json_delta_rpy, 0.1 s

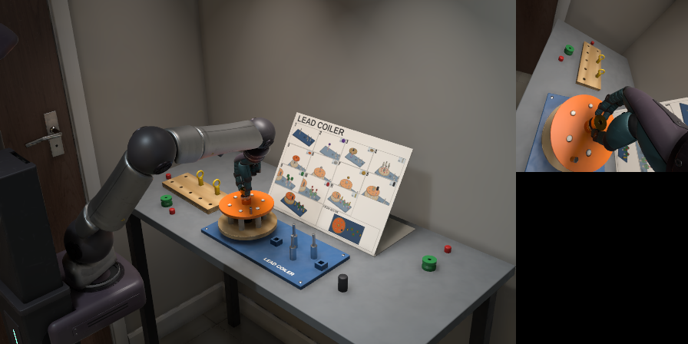R 511 -59 941, 0 -1 -100, 40 92 -1, 22, tips 16 27 124, 24 64 125, 6 64 125, -10 43 56, -22 42 51. Base. Camera -463 -1225 1733, 59 68 -44, 74 -68 -5

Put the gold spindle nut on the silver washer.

{"arm": {"position": {"x": 0.1, "y": 0.2, "z": -1.1}, "rotation": {"roll": -0.3, "pitch": 0.3, "yaw": -11.4}, "grip": 0.07}}
